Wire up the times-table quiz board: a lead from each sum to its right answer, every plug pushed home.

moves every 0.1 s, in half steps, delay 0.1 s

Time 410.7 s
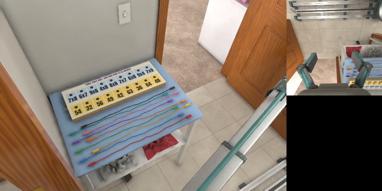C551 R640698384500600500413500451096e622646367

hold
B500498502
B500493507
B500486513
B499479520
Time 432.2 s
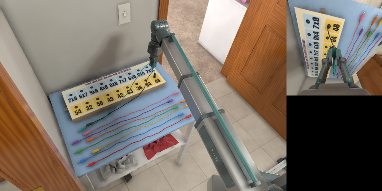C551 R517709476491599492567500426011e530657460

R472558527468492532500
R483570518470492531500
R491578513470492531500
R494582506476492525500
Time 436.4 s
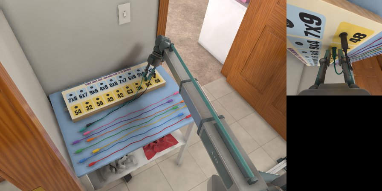C551 R510742484462582457575500433022e538693484

hold
R505490504
R510474512502500499500
R517454515507502493500
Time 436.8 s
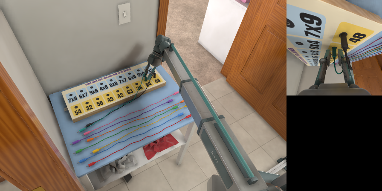C551 R510741484462582457575500433022e538693484

R519442511518506484500
R518436503525508477500
R516434492529508472500
R516436485531508471500
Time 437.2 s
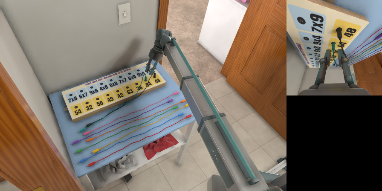C551 R514731486469590468572500431022e538682481

R519440481532508468500
R524450478530510469500
R528462473530510469500
R535478466530508469500
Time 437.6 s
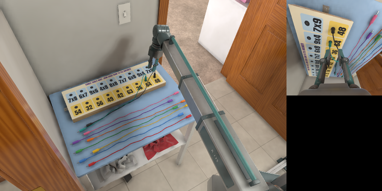C551 R517721483484597484569500428022e533668468

R539488461529508467500
R543496456529508467500
R545498455528510466500
R543504456528508466500
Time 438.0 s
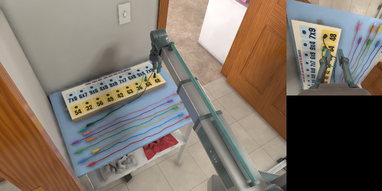C551 R524718475505600505565500424022e530664451

R540510458528508466500
R539522461526508467500
R536530463526510467500
R535538466525510465500
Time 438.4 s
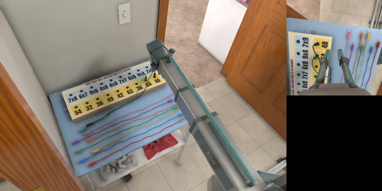C551 R532721468526594520560500420022e527668435

R532542468525508465500
R532544468525508465500
R531544466524508463500
R529546467524508463500
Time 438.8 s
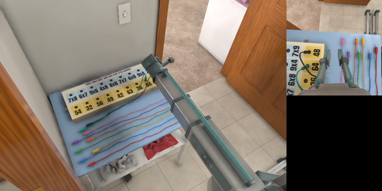C551 R537727463544584530556500417022e523680423

R525548472524508463500
R521552477522508464500
R515554483520508468500
R510552486514506477500
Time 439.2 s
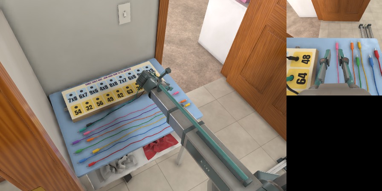C551 R541736457563567539552500415022e518695414

R510548489509504487500
R507536493
R504522495
hold
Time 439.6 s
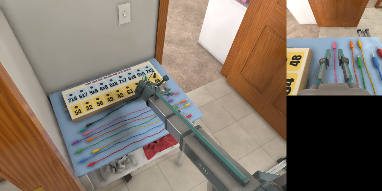C551 R543745455571557541550500413022e516707411

hold
hold
R514506510
R529514519
R544526529500502500500
